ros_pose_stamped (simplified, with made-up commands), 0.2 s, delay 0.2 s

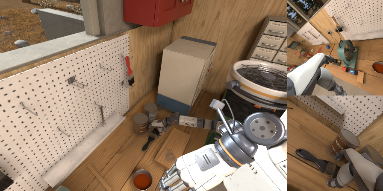R 254 -546 902, 10 4 -99, 70 -72 4, 67, tips 15 6 124, 24 87 125, 7 87 126, -10 40 66, -21 39 59. L 384 -15 1407, 0 0 -100, -100 0 0, 96, tips 15 12 123, 21 -106 124, 4 -106 125, -13 -107 122, -28 -104 102. Camera 546 123 1809, -22 -76 -61, -97 23 5
right_pose: {position: {x: 0.2538, y: -0.5463, z: 0.9023}, orientation: {x: -0.925, y: -0.375, z: -0.054, w: 0.002}}
right_gripper: {position: 0.0665}
right_thumb: {thumb_x: 0.0147, thumb_y: 0.0059, thumb_z: 0.1244}
right_index: {index_x: 0.0239, index_y: 0.0874, index_z: 0.1254}
right_middle: {middle_x: 0.0068, middle_y: 0.0874, middle_z: 0.1257}
right_ring: {ring_x: -0.0102, ring_y: 0.0399, ring_z: 0.0662}
right_little: {little_x: -0.0212, little_y: 0.0393, little_z: 0.0594}
left_pose: {position: {x: 0.3837, y: -0.0150, z: 1.4070}, orientation: {x: 0.708, y: -0.707, z: 0.000, w: 0.000}}
left_gripper: {position: 0.0960}
left_thumb: {thumb_x: 0.0150, thumb_y: 0.0120, thumb_z: 0.1231}
left_index: {index_x: 0.0211, index_y: -0.1056, index_z: 0.1242}
left_middle: {middle_x: 0.0040, middle_y: -0.1062, middle_z: 0.1253}
left_ring: {ring_x: -0.0126, ring_y: -0.1069, ring_z: 0.1215}
left_little: {little_x: -0.0282, little_y: -0.1044, little_z: 0.1022}

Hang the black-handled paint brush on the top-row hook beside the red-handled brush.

right_pose: {position: {x: 0.2567, y: -0.5480, z: 0.8947}, orientation: {x: -0.925, y: -0.376, z: -0.054, w: 0.002}}
right_gripper: {position: 0.0664}
right_thumb: {thumb_x: 0.0148, thumb_y: 0.0060, thumb_z: 0.1245}
right_index: {index_x: 0.0239, index_y: 0.0872, index_z: 0.1254}
right_middle: {middle_x: 0.0068, middle_y: 0.0873, middle_z: 0.1257}
right_ring: {ring_x: -0.0103, ring_y: 0.0401, ring_z: 0.0656}
right_little: {little_x: -0.0210, little_y: 0.0394, little_z: 0.0590}
left_pose: {position: {x: 0.3837, y: -0.0150, z: 1.4070}, orientation: {x: 0.707, y: -0.707, z: 0.000, w: 0.001}}
